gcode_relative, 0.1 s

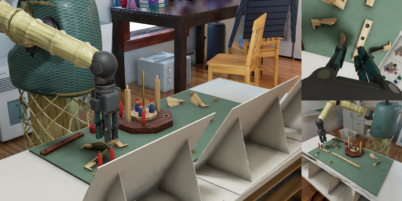R 805 -494 128, -1 0 -100, 100 -7 -1, 30. Base. Camera 1743 -1376 702, -61 72 -34, 77 64 -2

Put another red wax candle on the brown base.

G91 G1 X8.9 Y-0.4 Z-2.2
